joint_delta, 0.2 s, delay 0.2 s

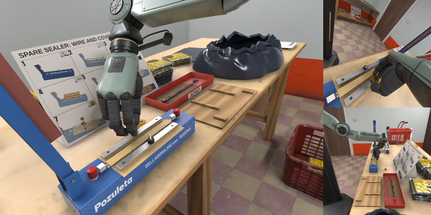R joints -76 45 37 35 -93 -108, 115 603 99, 0 0 -100, -100 -5 0, 25, tips 19 34 148, 31 78 150, 8 78 150, -13 49 80. Torso joints 759. Base. Camera -239 406 352, 83 28 -48, 27 -96 -9

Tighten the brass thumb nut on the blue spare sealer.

R502486526504502525493t500500500i500493500m500495500r500500500 B500500500
